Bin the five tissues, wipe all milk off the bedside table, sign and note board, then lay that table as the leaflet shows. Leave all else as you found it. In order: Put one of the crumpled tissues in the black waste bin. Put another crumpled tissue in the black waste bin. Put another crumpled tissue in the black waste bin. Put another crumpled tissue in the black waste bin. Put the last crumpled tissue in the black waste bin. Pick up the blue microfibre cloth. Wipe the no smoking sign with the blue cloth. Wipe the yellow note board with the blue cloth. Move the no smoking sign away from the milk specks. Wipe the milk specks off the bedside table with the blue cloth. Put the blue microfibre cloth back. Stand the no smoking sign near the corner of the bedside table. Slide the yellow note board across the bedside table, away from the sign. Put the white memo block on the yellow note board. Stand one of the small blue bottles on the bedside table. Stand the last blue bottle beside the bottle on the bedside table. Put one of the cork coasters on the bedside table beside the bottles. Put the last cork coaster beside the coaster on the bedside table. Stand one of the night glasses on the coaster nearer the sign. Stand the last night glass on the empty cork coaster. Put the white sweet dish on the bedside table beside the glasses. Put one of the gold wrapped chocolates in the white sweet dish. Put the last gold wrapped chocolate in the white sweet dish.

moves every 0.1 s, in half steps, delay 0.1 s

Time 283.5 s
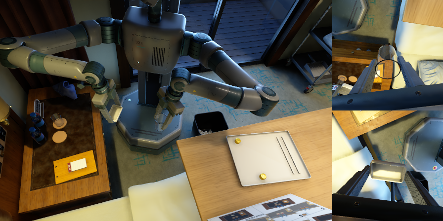C555 R453725391520598493530500595089e357658423 L506715372477597488547500412056e600663362

B541503444
B532502456
B522502470
B510501484
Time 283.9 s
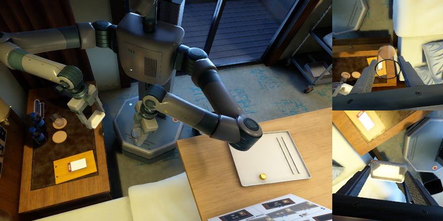C555 R437725384519598491543500590089e348658428 L486715357476597491534500406056e582663339

B503501492
B500502488
B501504477
B503506464
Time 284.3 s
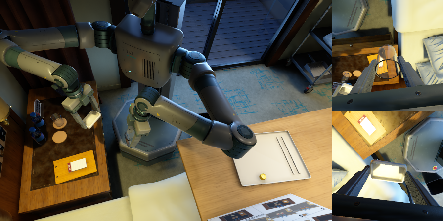C555 R432724385518598489548501588089e345658435 L480715356475596492529500404056e574663331

B505507454
B506509445
B507510437
B507511430
